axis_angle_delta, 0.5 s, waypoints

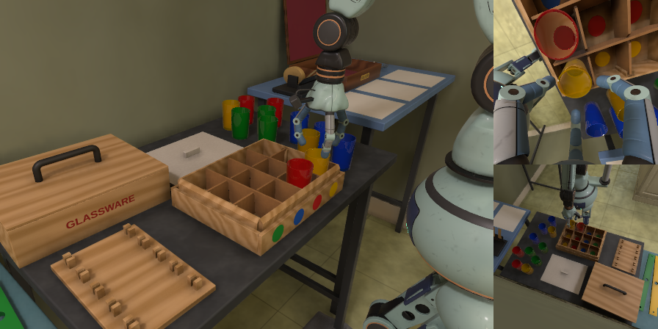R 296 -26 124, 0 0 -100, 48 -88 0, 71, tips 0 -43 147, 38 22 147, -38 22 147. Base. Camera 91 768 482, 40 -79 -46, -89 -46 3

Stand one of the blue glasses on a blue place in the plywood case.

position: -2.3 -14.3 -0.6; rotation: 0.00 0.04 -1.00 10.6; gripper: 7.2; thumb: 0.0 -0.1 0.0; index: 0.0 0.0 0.0; middle: 0.0 0.0 0.0
base: 0.0 0.0 0.0
